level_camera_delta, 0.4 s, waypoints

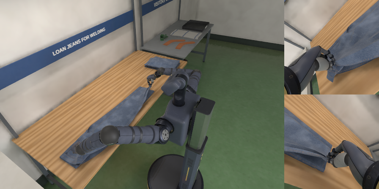R 34 1082 1479, -6 100 3, -84 -7 53, 0, tips 16 38 125, 25 49 125, 6 48 125, -10 43 56, -22 41 51. L -466 1084 712, -6 100 6, 69 9 -72, 0, tips 17 -48 124, 23 -61 125, 4 -33 117, -10 -43 56, -22 -42 51. Base. Camera 1184, -3 63 77, 100 4 0

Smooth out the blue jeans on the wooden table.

R485476511500500500500t504538479i492481490m499484489r500500500l501499501 L482476508500504499500t503468482i497517493m499502499r500500500l501501501 B500500500
